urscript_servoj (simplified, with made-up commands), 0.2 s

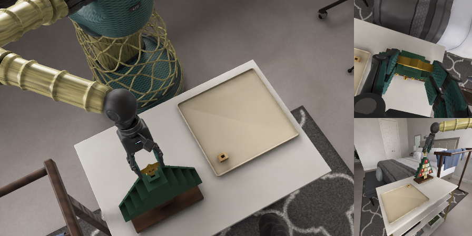R joints 143 47 45 94 -76 -68 47, 840 -376 401, 44 -8 -90, -19 -98 0, 57. Torso joints 536. Base. Camera 1206 -472 1491, -36 21 -91, 62 78 -6
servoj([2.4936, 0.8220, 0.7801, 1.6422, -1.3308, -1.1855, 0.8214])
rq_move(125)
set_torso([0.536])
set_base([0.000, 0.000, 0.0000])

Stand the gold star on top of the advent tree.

servoj([2.4930, 0.8224, 0.7778, 1.6457, -1.3328, -1.1827, 0.8239])
rq_move(136)
set_base([0.000, 0.000, -0.0004])
